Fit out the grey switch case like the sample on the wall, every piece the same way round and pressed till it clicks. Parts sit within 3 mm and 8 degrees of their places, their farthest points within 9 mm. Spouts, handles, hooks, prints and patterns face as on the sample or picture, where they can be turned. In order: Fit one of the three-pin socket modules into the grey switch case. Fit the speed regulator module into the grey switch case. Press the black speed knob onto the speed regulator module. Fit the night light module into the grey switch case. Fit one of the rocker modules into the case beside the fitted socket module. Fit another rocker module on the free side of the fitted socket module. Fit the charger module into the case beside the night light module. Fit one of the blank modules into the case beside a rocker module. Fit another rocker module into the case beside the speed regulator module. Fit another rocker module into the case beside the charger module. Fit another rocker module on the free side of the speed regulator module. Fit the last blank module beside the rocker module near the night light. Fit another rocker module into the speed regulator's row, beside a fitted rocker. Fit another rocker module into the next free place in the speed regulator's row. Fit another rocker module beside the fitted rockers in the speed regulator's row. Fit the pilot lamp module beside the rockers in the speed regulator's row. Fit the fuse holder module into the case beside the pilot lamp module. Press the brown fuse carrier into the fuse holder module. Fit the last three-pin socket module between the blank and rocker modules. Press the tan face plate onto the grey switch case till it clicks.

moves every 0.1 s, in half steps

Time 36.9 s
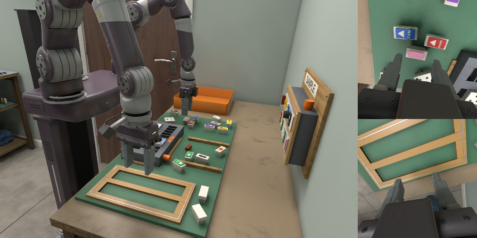C524 R478590376500600499589500454055e449474399 L514602504500600500467500405055e493478509

hold
hold
L500500500
hold
L500498500
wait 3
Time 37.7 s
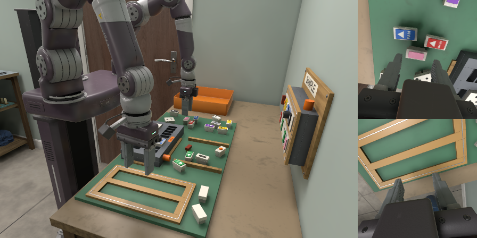C524 R478590376500600499589500454055e449474399 L514602504500600500468500405055e493478508

L500504502
L500510502500502500500
L500520502
L499528504
L500532502
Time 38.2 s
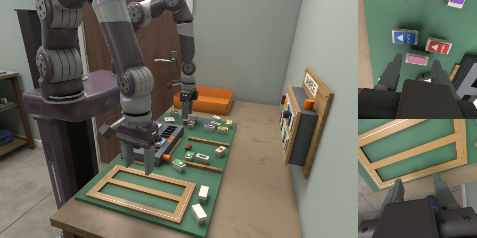C524 R478590376500600499589500454055e449474399 L514606504500600500467500406055e496482508

L498532502
L500522500
L498512502500500500460
L498506502500500500460
L498500502500500500460
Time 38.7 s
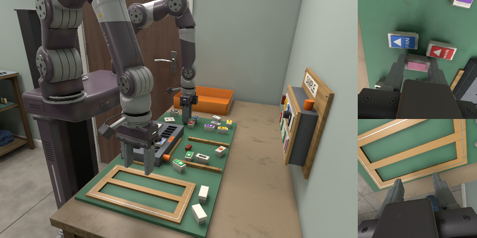C524 R478590376500600499589500454055e449474399 L514611504500600500467500406044e499486508

L498500502500500500490
L500498500500500500490
L500488500500500500490
L498472500
L496442497500502500500
L491416493500506500500
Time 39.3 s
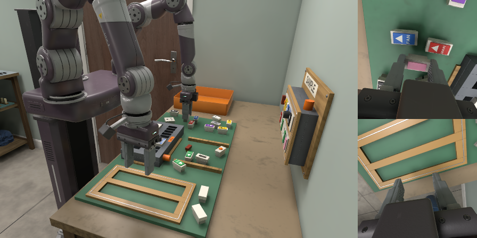C524 R478590376500600499589500454055e449474399 L514607504500600500467500406044e495481508

L480422475500516500500
L467444454500528500500
L454472432500542502500
L444490416500552502500
L440498407500556502500
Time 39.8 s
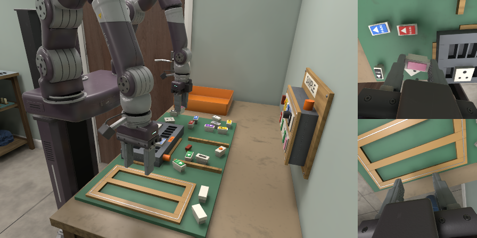C524 R478590376500600499589500453055e449474399 L505593490500600501440501420044e481471500

L434498406498556502500
L434498406498558502500
L434500406498558502500
L436500405498558502500
L436500405498558502500
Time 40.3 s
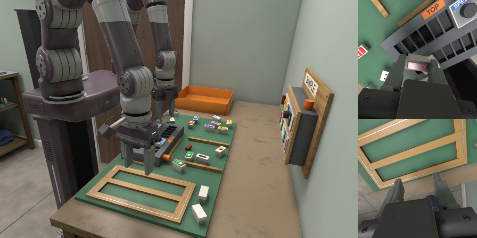C524 R478590376500600499589500454055e449474399 L488593465501600501408501461044e471471485

L436500405498558502500
L434500406498558502500
L435502409498556502500
L437506411497554504500
L446512421497548504500
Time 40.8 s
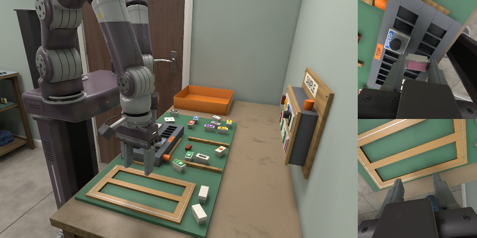C524 R478590376500600499589500454055e449474399 L471593440501600501401501512044e460475471

L455518436498540502500
L470516461498526500500
L483510481500514500500
hold
hold
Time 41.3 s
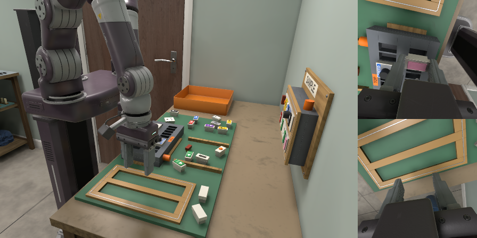C524 R478590376500600499589500454055e449474399 L464597430500600501406500533044e456480464

hold
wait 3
L499498504
hold
hold
hold
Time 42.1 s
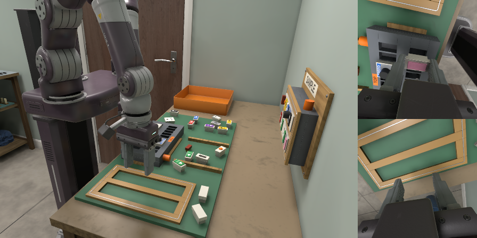C524 R478590376500600499589500454055e449474399 L465597431500600501406500533044e456480464

L496504499
L496510497
L496514497
L498516500
L498518502498500500500
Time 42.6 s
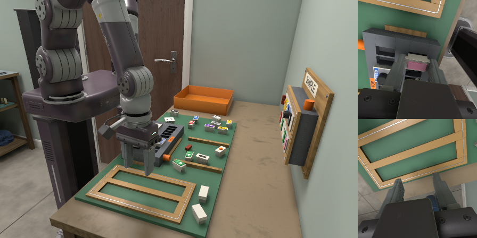C524 R478590376500600499589500454055e449474399 L464600430500600501406500533044e456482462

L499518504
L499516504
L500516502
L498522502
L498524502
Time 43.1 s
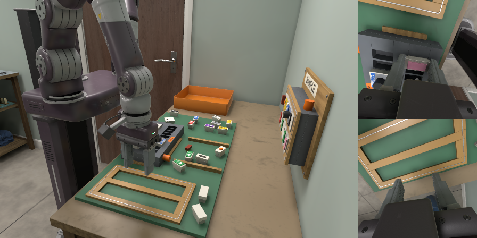C524 R478590376500600499589500454055e449474399 L464604430501600500405501533044e457485460

L498524502
L498524502
L498522502
L498520502
L498510502
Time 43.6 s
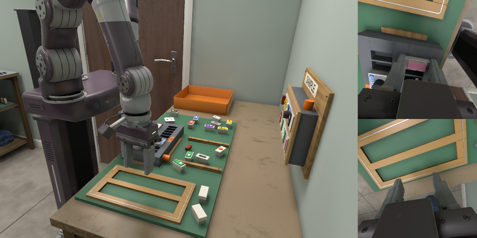C524 R478590376500600499589500454055e449474399 L464605430500600500406500533044e457486460

L498502502
L498498502
hold
hold
L498498502500500502511
hold
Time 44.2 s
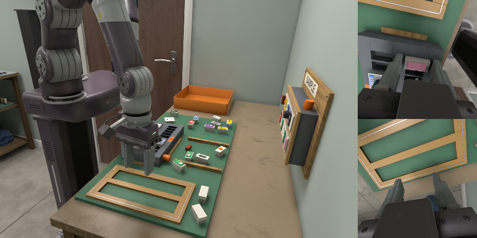C524 R478590376500600499589500454055e449474399 L464605430500600500406500533055e457486460

hold
hold
L499492504
L499480504
L505470507500496498500
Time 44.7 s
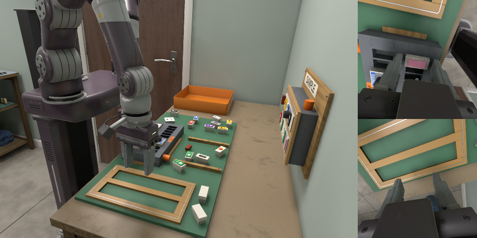C524 R478590376500600499589500454055e449474399 L464603430500600500406500533055e457484461

L512462516500490498500
L525468534500478500500
L544484556500462500500
L559496574500450500500
L566498583500444500500
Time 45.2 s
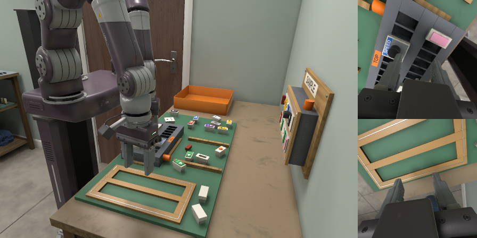C524 R478590376500600500589500454055e449474399 L475597443500600500400500501055e462478469

L569498588500440500500
L571498590502438498500
L573498590502438498500
L573500590502438498500
L572500592502438498500
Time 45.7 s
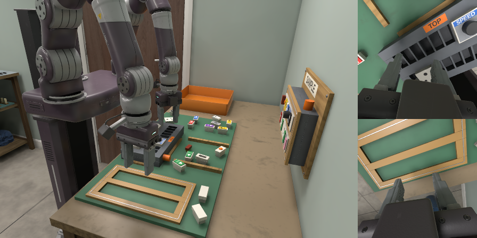C524 R478590376500600500589500454055e449474399 L493597464499600500412499452055e476476483

L573500590500438498500
L571500590500438498500
L571504590502438498500
L568510584502444498500
L558518570502452498500
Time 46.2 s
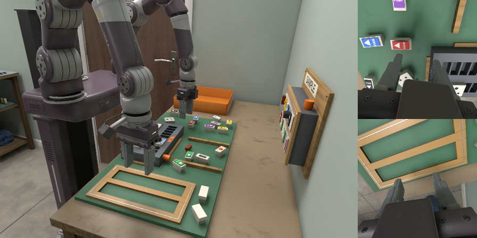C524 R478590376500600499589500454055e449474399 L514599488499600499455499411055e488477498

L541520551502464498500
L522514530502480498500
L510508514502492498500
hold
hold
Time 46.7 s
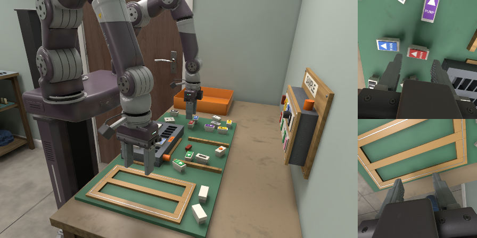C524 R478590376500600499589500454055e449474399 L518602494500600500468500405055e493480502

hold
hold
L498504500
L498510500
L498518500
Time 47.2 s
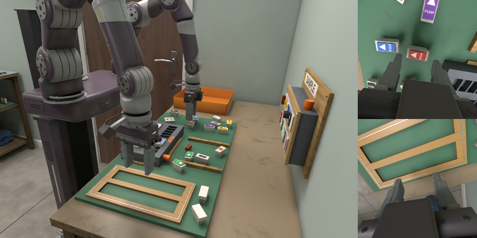C524 R478590376500600499589500454055e449474399 L518604494500600500467500405055e494481502

L498526500
L498530500
L498530500
L498522502
L500512502498500500460
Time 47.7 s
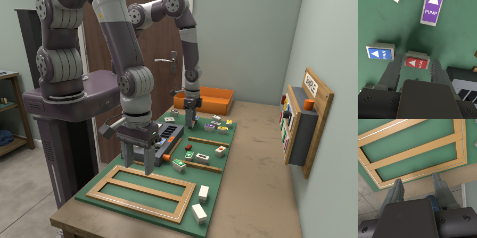C524 R478590376500600499589500454055e449474399 L518611494500600501467500406055e498487500

L500504502498500500460
L498500500500500500460
L498500500500500500490
L498498502500500500490
R501498504500504500500 L498488502500500500490
